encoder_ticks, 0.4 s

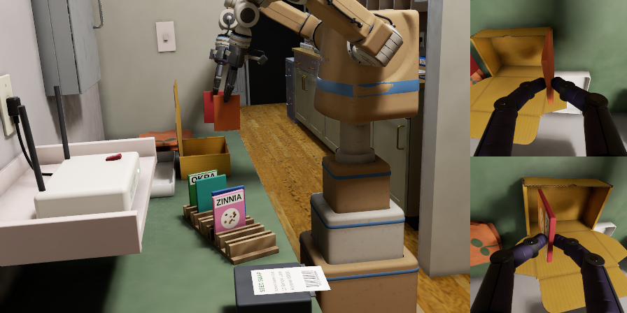R joints 125 19 -105 101 -65 16 87, 442 -98 232, 26 22 -94, -2 98 22, 4, tips 0 -10 147, 0 11 147. L joints 130 22 -104 108 -70 18 88, 421 130 252, 27 -14 -95, 4 99 -13, 4, tips 0 11 147, 0 -9 148. Torso joints 467. Base. Camera 513 1606 484, -7 -96 -27, -99 9 -6
3468,2261,852,3198,1310,2229,3041,4,0,-10,147,0,11,147,3526,2293,862,3274,1256,2253,3049,4,0,11,147,0,-9,148,467,0,0,2048

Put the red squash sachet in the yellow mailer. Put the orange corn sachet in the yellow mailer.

3324,2202,854,3044,1435,2170,3001,0,0,-3,144,0,1,144,3527,2294,863,3276,1255,2254,3050,0,0,4,144,0,1,144,467,0,0,2048
